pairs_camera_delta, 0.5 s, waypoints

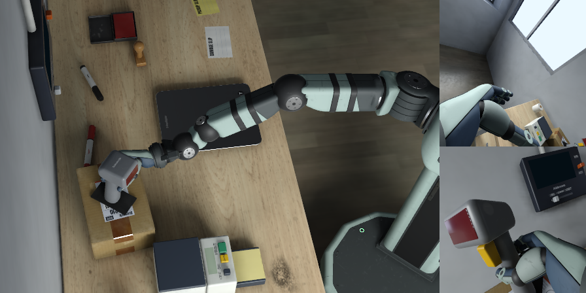R -260 86 1774, -54 81 -25, -84 -54 6, 34, tips 13 15 105, 18 62 105, 3 62 105, -11 61 102. L 464 183 1488, -96 -12 24, 16 -98 12, 81, tips 13 10 103, 18 -89 104, 3 -89 105, -11 -90 102. Camera 2644, 6 -54 -84

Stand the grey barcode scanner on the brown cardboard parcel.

R: position x=+25 y=-36 z=+17 rotation rx=-0.6 ry=-0.1 rz=+0.0 grip=+36 thumb thumb_x=+0 thumb_y=-18 thumb_z=+0 index index_x=+0 index_y=+20 index_z=+0 middle middle_x=+1 middle_y=+19 middle_z=+0 ring ring_x=+0 ring_y=+21 ring_z=+0 | L: position x=+0 y=-1 z=+0 rotation rx=+0.0 ry=-0.1 rz=+0.1
